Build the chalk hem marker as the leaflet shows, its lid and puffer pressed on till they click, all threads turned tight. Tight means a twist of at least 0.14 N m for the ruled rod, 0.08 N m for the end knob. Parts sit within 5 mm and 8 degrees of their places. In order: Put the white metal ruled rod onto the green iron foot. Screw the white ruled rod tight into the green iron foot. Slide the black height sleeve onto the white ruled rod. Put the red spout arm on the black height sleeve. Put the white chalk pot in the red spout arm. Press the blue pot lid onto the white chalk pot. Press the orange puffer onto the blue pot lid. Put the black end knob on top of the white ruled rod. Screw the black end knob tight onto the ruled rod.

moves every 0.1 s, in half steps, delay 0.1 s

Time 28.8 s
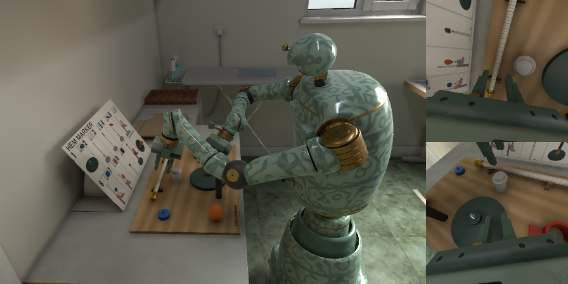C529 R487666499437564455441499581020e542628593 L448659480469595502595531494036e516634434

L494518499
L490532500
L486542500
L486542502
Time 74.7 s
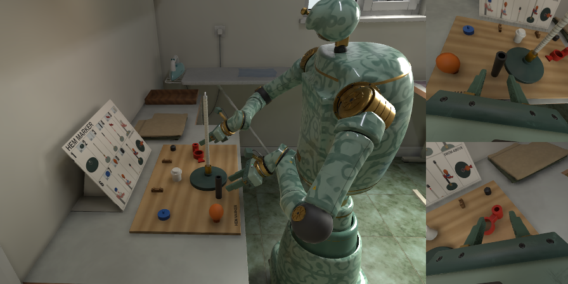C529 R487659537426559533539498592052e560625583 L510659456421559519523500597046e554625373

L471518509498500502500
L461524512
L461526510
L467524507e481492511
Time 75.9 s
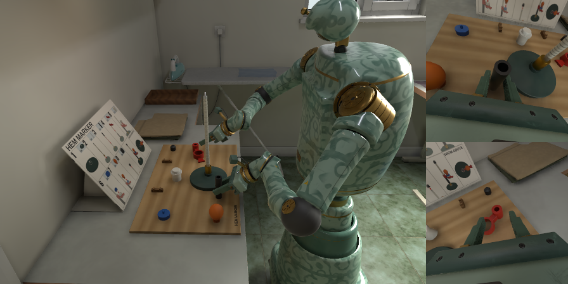C529 R487659537426559533539498592052e560625583 L498667460421558519523501597023e549624378

hold
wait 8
L502488500
L500472500500502500500
L496444503500504502500
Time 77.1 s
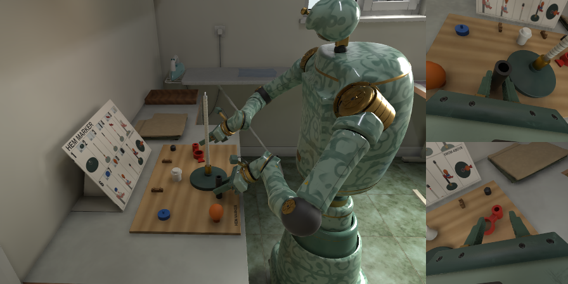C529 R487659537426559533539498592052e560625583 L499667459421558519523501597023e549624378

L491422505500506502500
L481408509500508500500
L472400512500510500500
L468400515500512500500
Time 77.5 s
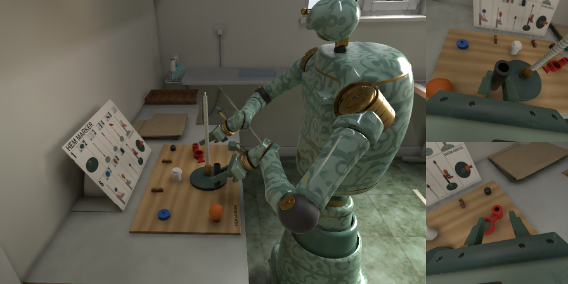C529 R487659537426559533539498592052e560625583 L497652460421558522527501596023e545618376

L466398515500514500500
L468400517500516500500
L468400517500516500500
L472398518500516500500
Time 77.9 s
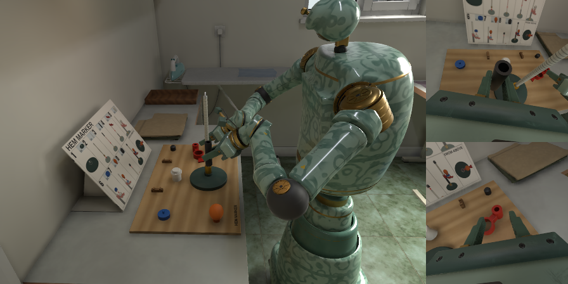C529 R487659537426559533539498592052e560625583 L490631464424558529537501593023e538607376

L477396520500518500500
L483396521500518500500
L487396522500518500500
L494396525502518500500
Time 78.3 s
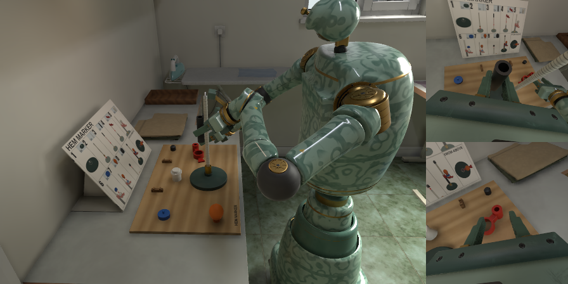C529 R487659537426559533539498592052e560625583 L484609468428559538548501588023e532593376

L498394527502520500500
L505398530500518500500
L511400535500518502500
L516402540500516502500
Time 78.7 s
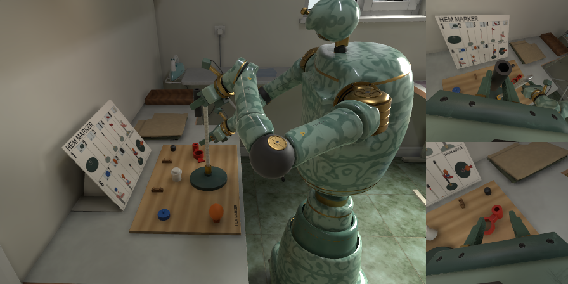C529 R487659537426559533539498592052e560625583 L484588473434559547559501581023e528580379

L521410545500514500500
L523430547500510500500
L525458547500508500500
L520498537500506500500
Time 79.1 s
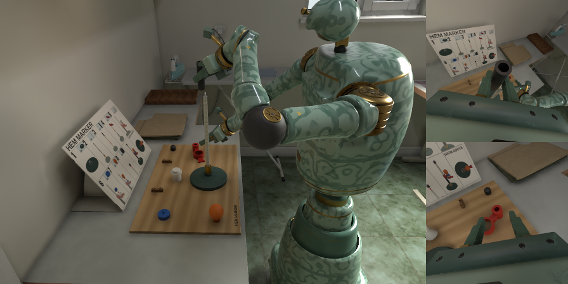C529 R487659537426559533539498592052e560625583 L487570482439559554567501574023e525568387

L514526526502504500500
R500500500 L506534511502504500500
L503526504
L502514500
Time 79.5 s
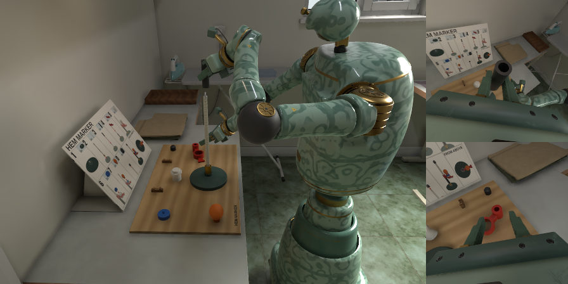C529 R487659537426559533539498592052e560625583 L490572488441559556569501572023e523569391

hold
hold
L500500500
hold
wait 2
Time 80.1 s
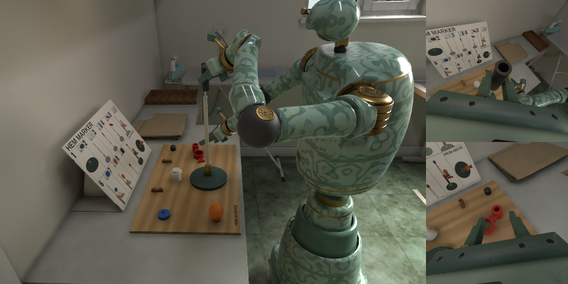C529 R487659537426559533539498592052e560625583 L490574489442559556570501572023e523571391

L498502498
L496506499
L496508501
L500508500
L502510500
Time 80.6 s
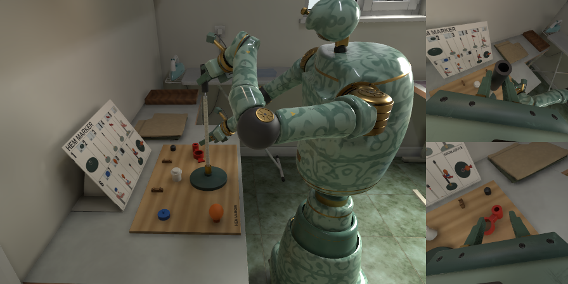C529 R487659537426559533539498592052e560625583 L490576488442559556570501572023e523572390

L502510500
L500510500
L500510500
L502510500
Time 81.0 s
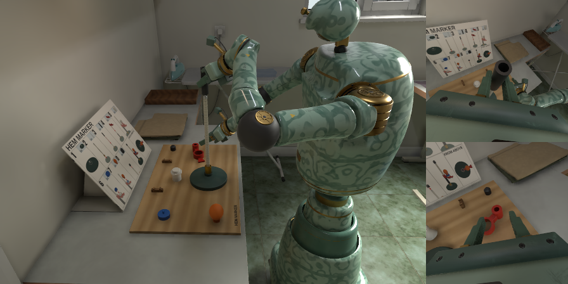C529 R487659537426559533539498592052e560625583 L490578488442559556570501572023e523573390

L502508500
L502506500
L502506500
L502508500
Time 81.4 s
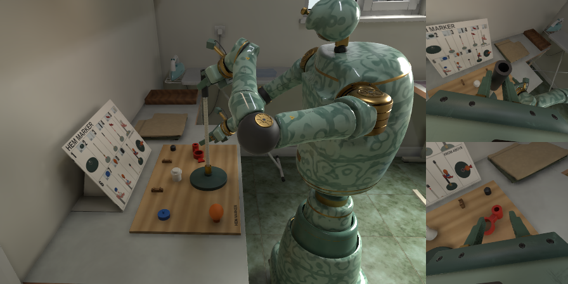C529 R487659537426559533539498592052e560625583 L490580488442559556570501572023e523575390

L500508500
L500506500
hold
hold
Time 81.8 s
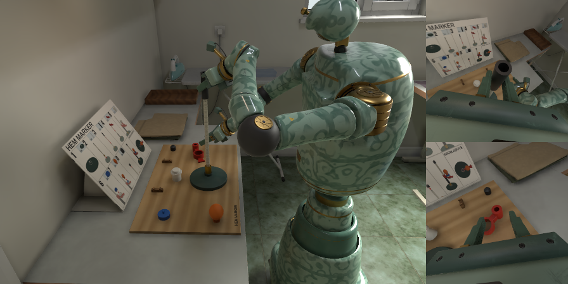C529 R487659537426559533539498592052e560625583 L489582488442559556570501572023e523576390

L502498500
hold
hold
hold
L502498500
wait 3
L500504500
L502516500
L502536500
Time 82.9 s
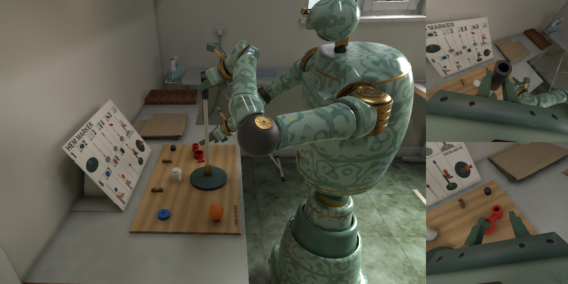C529 R487659537426559533539498592052e560625583 L490582488442559556570501572023e523576390

L502558500
L500576500
L500580500
L502584500
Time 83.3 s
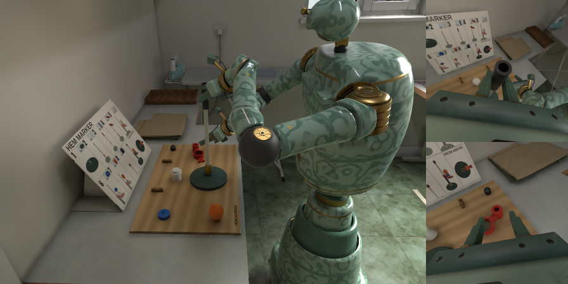C529 R487659537426559533539498592052e560625583 L490593488442559556570501572023e524584388

L502582500
L502584500
L502584500
L500582500
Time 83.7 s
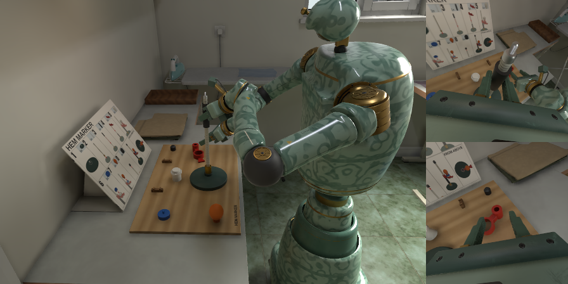C529 R487659537426559533539498592052e560625583 L490611489442559556570501571023e527596387

L500582498
L502584498
L502584500
L500580500
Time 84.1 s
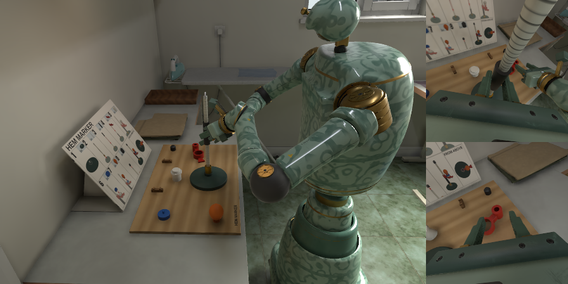C529 R487659537426559533539498592052e560625583 L490629488442559556570501571023e531606386

L500578500
L502566500
L502552500
L502534500
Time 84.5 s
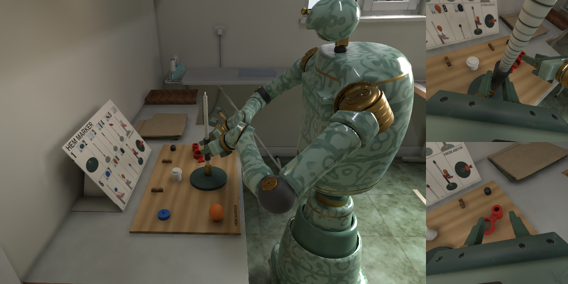C529 R487659537426559533539498592052e560625583 L490645489442559557570501571023e536615386

L500522500
L500514500
L500508500
L502504500
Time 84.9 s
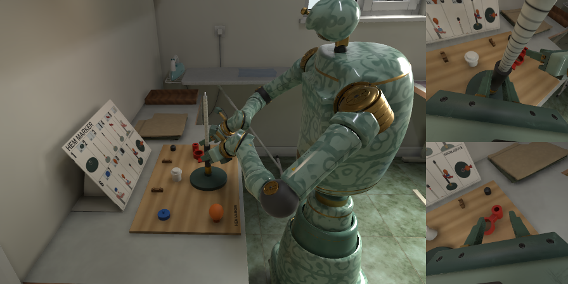C529 R487659537426559533539498592052e560625583 L490651489442559557570501571023e537617386

hold
hold
L500500500500500500517
hold
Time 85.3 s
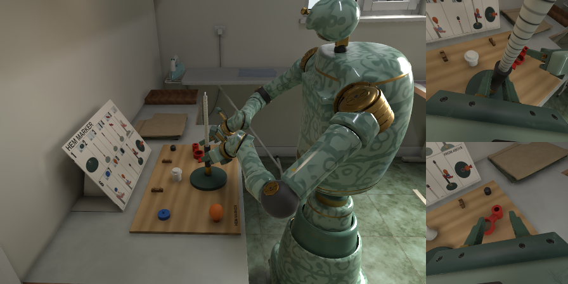C529 R487659537426559533539498592052e560625583 L490652489442559557570501571028e538618386

hold
hold
L504498497
L509490493
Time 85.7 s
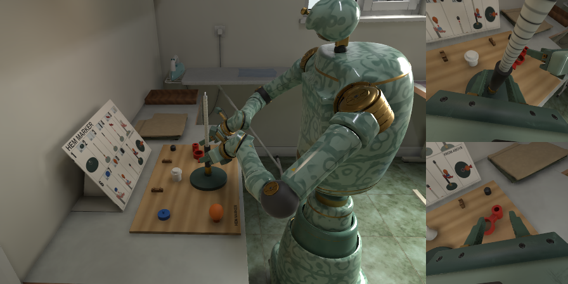C529 R487659537426559533539498592052e560625583 L490652489442559557570501571040e538618386

L518480483
L529466467498500498500
L535456454495502497503
L519450440493504493500
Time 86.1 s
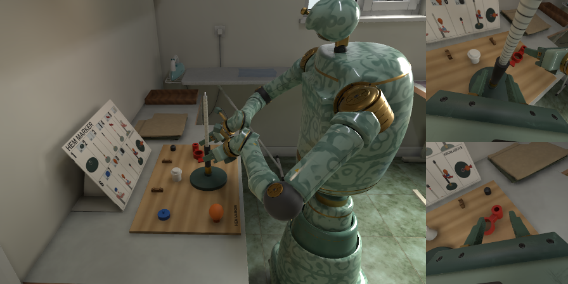C529 R487659537426559533539498592052e560625583 L494647484442560556570501571040e539616382

L492452434488506488503
L454462438481508485500
L423472449479510483504
L403476464481510483500
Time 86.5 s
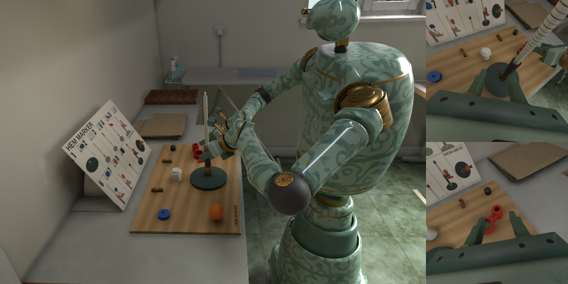C529 R487659537426559533539498592052e560625583 L490638471450570552574502568049e538602373

L397476477486510486500
L395472490491510491500
L398468497493508495500
L411466502496506499500
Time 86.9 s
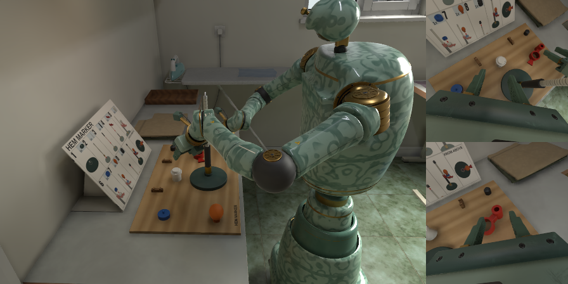C529 R487659537426559533539498592052e560625583 L468633466461579548579501562049e530591378

L426466503498504498503
L452476503
L476486504
L492494501
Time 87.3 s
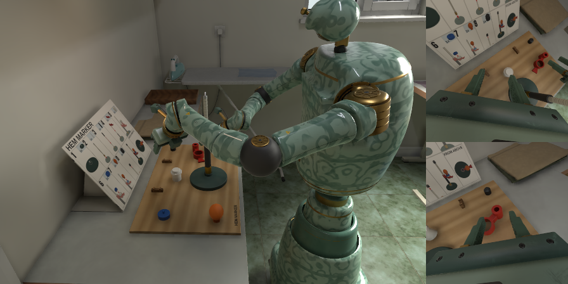C529 R487660537426559533539498592052e560625583 L454628467464580547580501560052e525587388

hold
L500498500
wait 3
R494504503
R485510508
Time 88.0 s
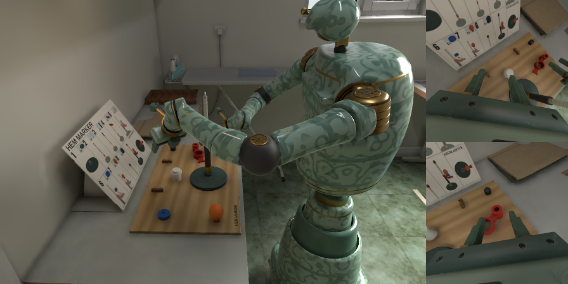C529 R487659537426559533539498592052e560625583 L454627467463580547580501560052e524587389

R472518512498500500500
R462524516
R462524516498500500500
R470522513498500500500
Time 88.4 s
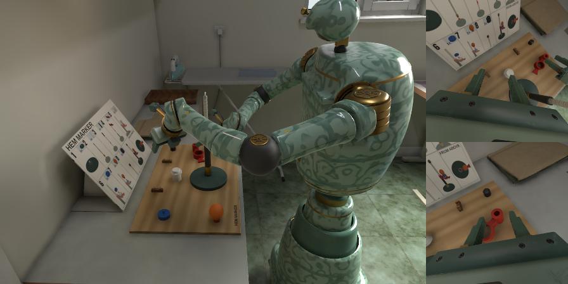C529 R481663540426559533540499592052e559624583 L454627467463580547580501560052e524587389

R479516509
R487510506
R494504503
R498500500
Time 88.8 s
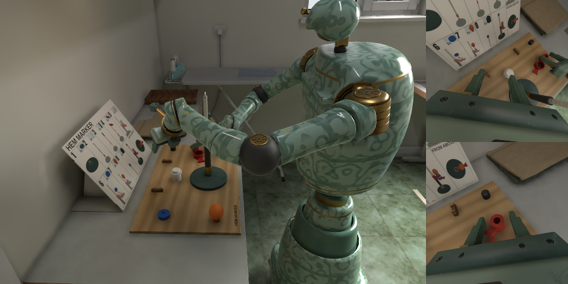C529 R476667542426559532540500592052e557623583 L454627467463580547580501560052e524587389

R500500500
R502500500500500500460
R502500500500500500460
R502500500500500500463
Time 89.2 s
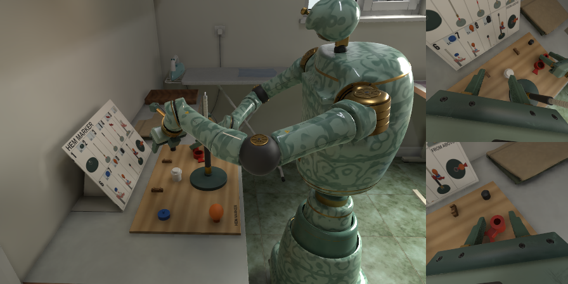C529 R475667542426559532540500592037e557623583 L454627467463580547580501560052e524587389

hold
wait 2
R500486500
R500468498500498500500
R499440494500494500500e490476516
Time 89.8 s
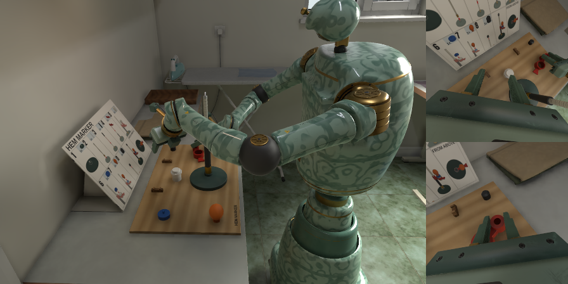C529 R475666542426559532539500592028e557623583 L454627467463580547580501560052e524587389

R500418488500488500500e487466522
R499400480500484500500e487460522
R498392472500480500500
R497392466500476500500
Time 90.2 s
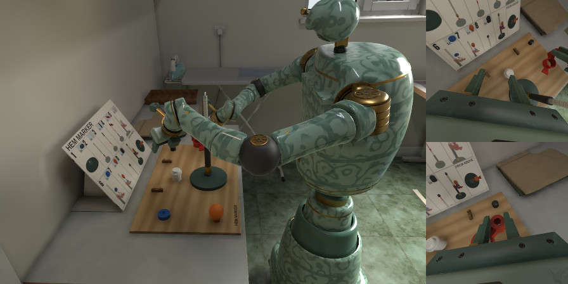C529 R475648539423559525531500595028e555617587 L454627467463580547580501560052e524587389

R496396462500472500500
R498394460500468502500
R500394458500466502500
R501398453500466500500
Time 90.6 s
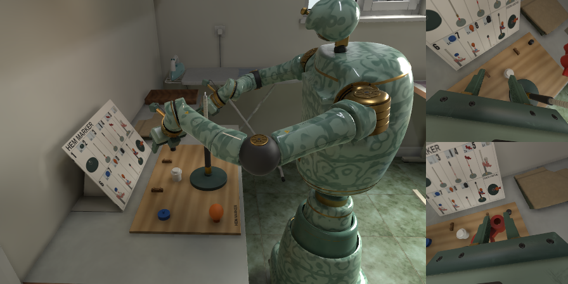C529 R475626531420559508510499600028e551607590 L454627467463580547580501560052e524587389

R503400453500464500500
R506402450498462500500
R509404452498462500500
R510410450500462500500
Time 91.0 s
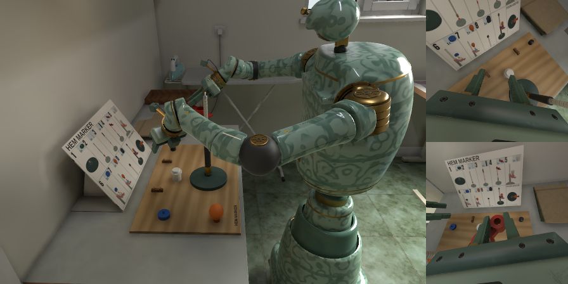C529 R476605521420559487483500599028e547596591 L454627467463580547580501560052e524587389

R512412448500462500500
R515412443500462500500
R521414440498462500500
R526418433500464500500
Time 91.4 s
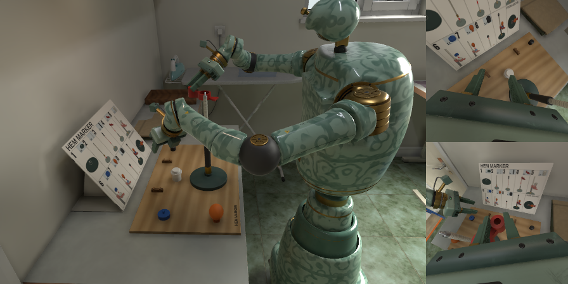C529 R478587509427559466457499590028e543586589 L454627467463580547580501560052e524587389

R531420424500464500500
R536434420500468500500
R542450417498472500500
R539480425498478500500
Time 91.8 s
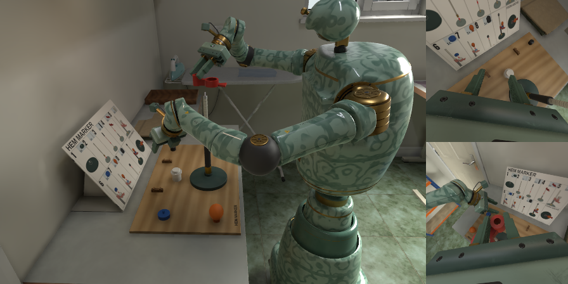C529 R485572493438559449436499577028e537577582 L454627467463580547580501560052e524587389

R532508442500484500500
R519524469500490500500
R508522489
R504514499
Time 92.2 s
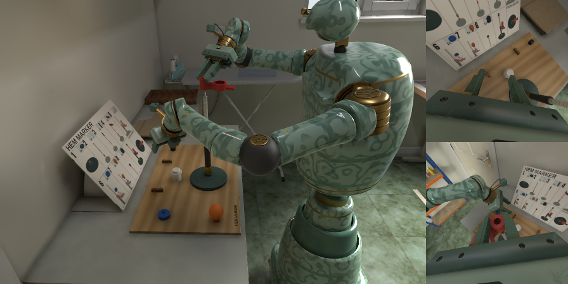C529 R490573483443559442428500570028e534576576 L454627467463580547580501560052e524587389

R502506502
R500502500
hold
hold
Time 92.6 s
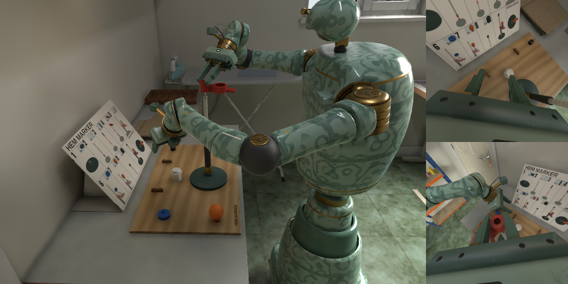C529 R491575483443559442428500570028e534578576 L454627467463580547580501560052e524587389

hold
R502498502
R503500504500498500500
R505502507
R505504507500498500500
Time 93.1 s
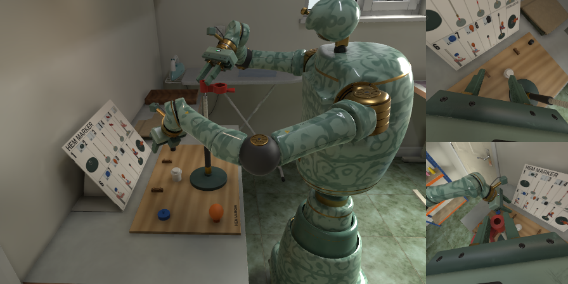C529 R491575483444559442428500569028e534578576 L454627467463580547580501560052e524587389

R503504506
R502508502
R502510500
R502510500
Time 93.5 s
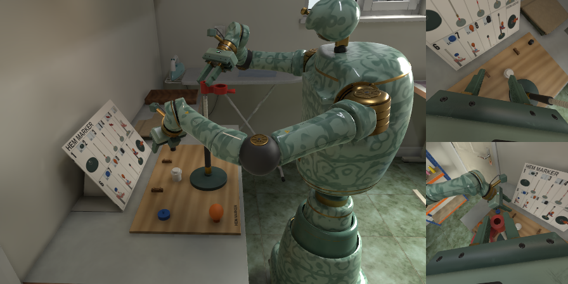C529 R491577484444559442427500569028e535580578 L454627467463580547580501560052e524587389

R502508502
R502508500
R500508500
R500508500
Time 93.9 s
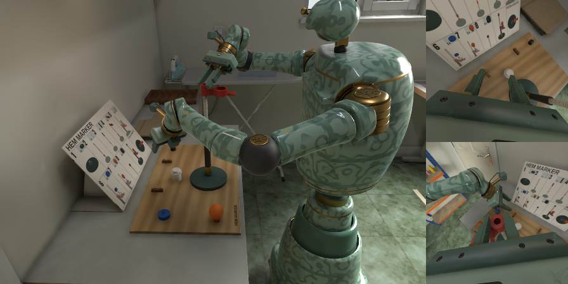C529 R491579484444559441427500569028e535581578 L454627467463580547580501560052e524587389

R502508500
R502508500
R502508500
hold
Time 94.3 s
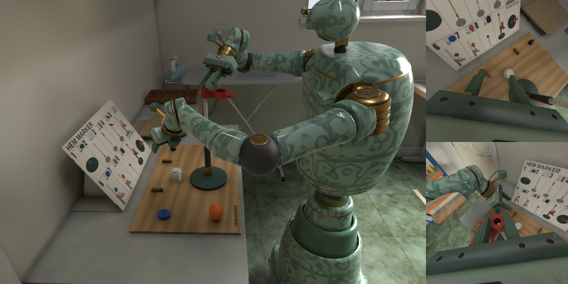C529 R491580484444559442427500569028e535582578 L454627467463580547580501560052e524587389

hold
hold
R502506502
R502518502
R502540502
